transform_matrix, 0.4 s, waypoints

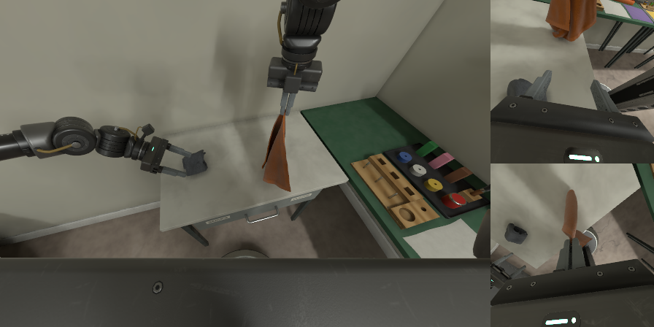R 503 -110 1138, 2 -1 -100, -22 -98 1, 3. L 446 209 957, 0 -84 -54, -100 -1 3, 75. Base. Head 0 55. Camera 122 0 1422, 57 0 -82, 0 -100 0
right matrix: 0.976 -0.216 0.015 0.503 -0.216 -0.976 -0.014 -0.110 0.018 0.010 -1.000 1.138; gripper: 0.003
left matrix: 0.031 -1.000 -0.003 0.446 -0.536 -0.014 -0.844 0.209 0.844 0.028 -0.536 0.957; gripper: 0.075
base: 0.000 0.000 0.000
head: 0.001 0.959

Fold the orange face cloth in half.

right matrix: 0.940 -0.340 0.005 0.447 -0.340 -0.940 0.002 -0.098 0.004 -0.004 -1.000 1.192; gripper: 0.000
left matrix: -0.005 -1.000 0.001 0.445 -0.344 0.000 -0.939 0.176 0.939 -0.005 -0.344 0.960
